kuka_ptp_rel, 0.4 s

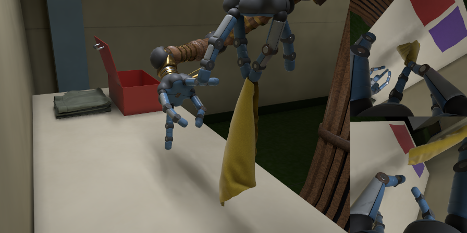R joints 74 57 -100 109 108 -58 8, 587 -120 235, 4 87 -49, 97 9 23, 30, tips 0 -25 179, 146 0 157, 0 25 179, -143 0 160. L joints 41 103 -87 118 103 -86 -8, 570 98 436, 0 0 -100, -8 100 0, 0, tips 0 11 183, 115 0 177, -2 -6 181, -116 0 177. Torso joints 453. Base. Camera 965 577 575, -39 -84 -38, -91 42 2

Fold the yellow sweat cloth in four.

R: PTP_REL {A1 5.57, A2 -7.75, A3 -4.38, A4 1.36, A5 1.50, A6 5.56, A7 3.88}
R: GRIP(30.2)
L: PTP_REL {A1 2.22, A2 -0.28, A3 0.49, A4 -2.87, A5 0.12, A6 -1.21, A7 -6.01}
